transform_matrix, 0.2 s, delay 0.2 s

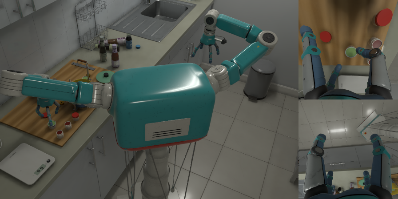R 360 -344 300, 0 0 -100, 0 100 0, 126, tips 0 -73 123, 72 0 123, 0 72 123, -72 0 123. L 254 527 98, 0 1 -100, 15 -99 0, 54, tips 0 33 123, 94 0 110, 0 -34 123, -94 0 111. Base. Camera -930 267 1167, 74 -17 -66, -21 -98 2
right matrix: -1.000 -0.001 0.002 0.360 -0.001 1.000 -0.005 -0.344 -0.002 -0.005 -1.000 0.300; gripper: 0.126; thumb: 0.000 -0.073 0.123; index: 0.072 0.000 0.123; middle: 0.000 0.072 0.123; ring: -0.072 0.000 0.123
left matrix: 0.988 0.153 0.004 0.254 0.153 -0.988 0.005 0.527 0.005 -0.004 -1.000 0.098; gripper: 0.054; thumb: 0.000 0.033 0.123; index: 0.094 0.000 0.110; middle: 0.000 -0.034 0.123; ring: -0.094 0.000 0.111
base: 0.000 0.000 0.000

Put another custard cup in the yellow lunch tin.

right matrix: -1.000 -0.001 0.001 0.361 -0.001 1.000 -0.005 -0.344 -0.001 -0.005 -1.000 0.300
left matrix: 0.997 0.077 -0.002 0.238 0.077 -0.997 0.003 0.526 -0.002 -0.003 -1.000 0.086; gripper: 0.053; index: 0.097 0.000 0.108; ring: -0.096 0.000 0.109
base: 0.000 0.000 -0.001
